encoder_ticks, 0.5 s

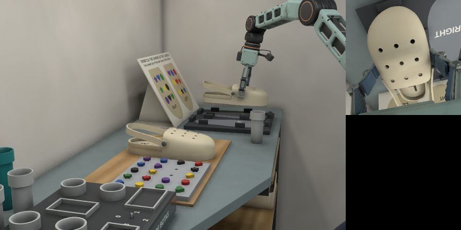R joints 53 46 1 56 7 72 -54, 461 -502 114, 16 0 -99, 0 100 0, 112. Torso joints 234. Base. Camera 258 1241 401, 27 -94 -21, -96 -28 0
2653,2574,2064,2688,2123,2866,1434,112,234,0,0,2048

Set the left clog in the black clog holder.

2652,2597,2064,2733,2125,2798,1431,90,234,0,0,2048
